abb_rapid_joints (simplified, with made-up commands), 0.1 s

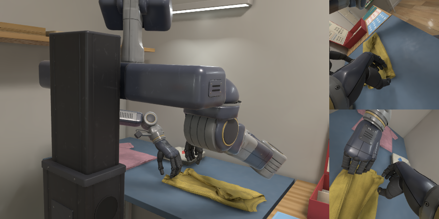R joints 8 66 -65 70 72 -69 -23, 522 93 84, -1 0 -100, 26 97 0, 36, tips 15 22 124, 21 73 125, 4 72 125, -12 73 121, -28 75 109. L joints 61 77 -100 98 109 -59 -62, 411 150 39, 1 -3 -100, 0 100 -3, 36, tips 15 -21 124, 21 -72 126, 4 -72 125, -12 -73 122, -28 -75 110. Torso joints 507. Base. Camera -490 -506 484, 79 60 -16, 61 -79 4
T_ROB_R: MoveAbsJ [7.5,65.8,-64.9,69.8,72.1,-68.7,-23.1], v10, fine, tool0;
T_ROB_R: g_MoveTo 35.9;
T_ROB_R: Set_thumb [15.0,21.6,124.3];
T_ROB_R: Set_index [20.9,72.5,125.3];
T_ROB_R: Set_middle [4.0,72.4,125.1];
T_ROB_R: Set_ring [-12.3,73.1,121.3];
T_ROB_R: Set_little [-27.9,74.6,108.9];
T_ROB_L: MoveAbsJ [60.9,76.6,-100.5,98.4,108.6,-59.1,-61.8], v10, fine, tool0;
T_ROB_L: g_MoveTo 35.8;
T_ROB_L: Set_thumb [14.8,-21.5,124.4];
T_ROB_L: Set_index [20.9,-72.3,125.5];
T_ROB_L: Set_middle [4.1,-72.3,125.2];
T_ROB_L: Set_ring [-12.5,-72.9,121.7];
T_ROB_L: Set_little [-27.7,-74.7,109.5];
Set_torso [506.8];
Set_base [0.0,0.0,0.0];

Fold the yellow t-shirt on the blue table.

T_ROB_R: MoveAbsJ [2.2,66.7,-63.7,61.3,76.0,-67.7,-32.7], v400, fine, tool0;
T_ROB_R: Set_thumb [15.2,21.5,124.3];
T_ROB_R: Set_index [20.9,72.6,125.3];
T_ROB_R: Set_middle [4.0,72.4,125.0];
T_ROB_R: Set_ring [-12.3,73.2,121.3];
T_ROB_R: Set_little [-27.8,74.8,108.9];
T_ROB_L: MoveAbsJ [60.6,76.3,-101.5,97.5,109.3,-58.5,-62.9], v40, fine, tool0;
T_ROB_L: Set_thumb [15.0,-21.4,124.4];
T_ROB_L: Set_index [20.8,-72.4,125.5];
T_ROB_L: Set_middle [4.2,-72.3,125.2];
T_ROB_L: Set_little [-27.7,-74.9,109.5];
Set_base [-0.1,0.0,0.0];
